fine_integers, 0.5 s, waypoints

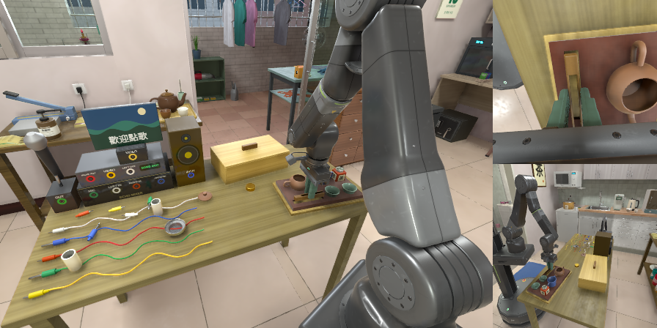R 414 -231 57, 0 0 -100, 91 -41 0, 15. Base. Camera 71 342 574, 65 -54 -54, -63 -77 1
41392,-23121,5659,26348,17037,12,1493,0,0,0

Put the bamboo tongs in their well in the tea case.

41379,-23014,4170,26350,17040,24,862,10,2,0
